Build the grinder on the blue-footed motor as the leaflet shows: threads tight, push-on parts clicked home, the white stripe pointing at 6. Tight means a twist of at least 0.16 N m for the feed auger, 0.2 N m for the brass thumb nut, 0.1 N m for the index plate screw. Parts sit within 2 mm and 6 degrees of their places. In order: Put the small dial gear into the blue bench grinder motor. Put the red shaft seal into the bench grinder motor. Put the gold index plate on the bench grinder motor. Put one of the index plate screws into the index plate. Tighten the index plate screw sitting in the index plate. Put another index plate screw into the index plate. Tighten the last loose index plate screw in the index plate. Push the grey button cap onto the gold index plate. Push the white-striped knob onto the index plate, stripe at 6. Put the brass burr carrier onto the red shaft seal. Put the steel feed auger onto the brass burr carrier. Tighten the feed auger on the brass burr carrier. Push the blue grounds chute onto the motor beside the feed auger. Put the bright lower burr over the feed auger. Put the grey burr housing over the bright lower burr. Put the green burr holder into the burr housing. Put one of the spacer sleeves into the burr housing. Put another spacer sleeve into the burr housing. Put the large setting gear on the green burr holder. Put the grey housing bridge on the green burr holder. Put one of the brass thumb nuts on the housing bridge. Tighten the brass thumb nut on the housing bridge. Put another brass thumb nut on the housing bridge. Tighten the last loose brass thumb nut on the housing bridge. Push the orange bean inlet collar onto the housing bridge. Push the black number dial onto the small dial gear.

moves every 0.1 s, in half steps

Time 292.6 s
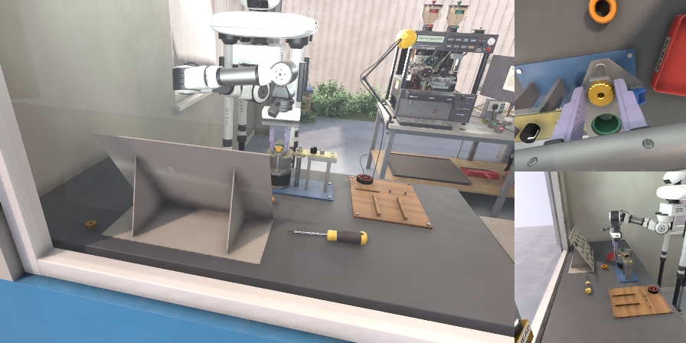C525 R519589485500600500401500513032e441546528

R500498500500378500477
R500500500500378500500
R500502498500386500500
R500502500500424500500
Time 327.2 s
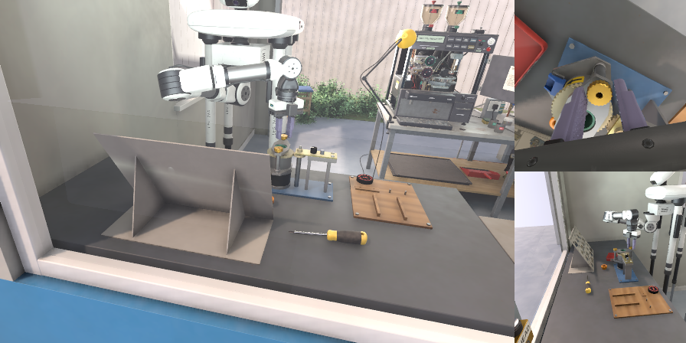C525 R525588513500600500582500557032e436545502

R500500500500378500500e498496502
R500500500500378500500e500500500
R500500500500378500500e500504498
R500500500500378500500e498494502
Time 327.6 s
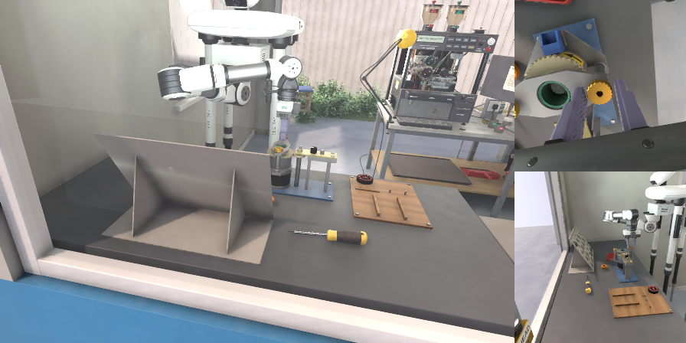C525 R525588513500600500511500599032e437545502

R500500500500378500500e500502500
R500498500500376500500e498498500
R500500502500376500500e500504498
R500500500500378500500e498492502
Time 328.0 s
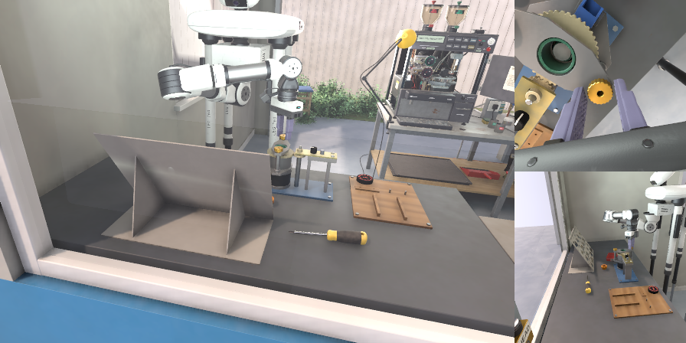C525 R525588513500600500439500579032e436544502

R500500500500378500500e500506498
R500500500500378500500e496498501
R500502500500378500500e500500500
R500500500500378500500e498494502
